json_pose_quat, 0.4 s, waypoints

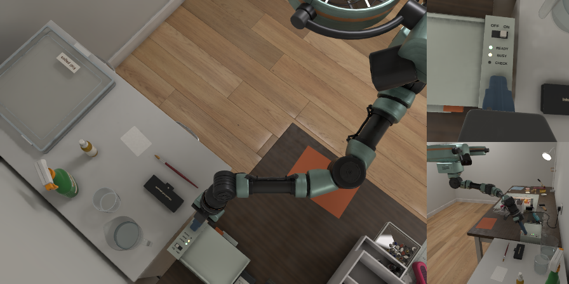R 685 -184 836, 48 -5 -88, -1 -100 5, 0. Camera 732 -59 2060, -22 -20 -96, -65 76 -1
{"arm": {"position": [0.685, -0.184, 0.836], "rotation": [0.027, 0.969, 0.003, 0.246], "gripper": 0.000}}

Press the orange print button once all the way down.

{"arm": {"position": [0.685, -0.184, 0.844], "rotation": [0.026, 0.970, 0.002, 0.243]}}
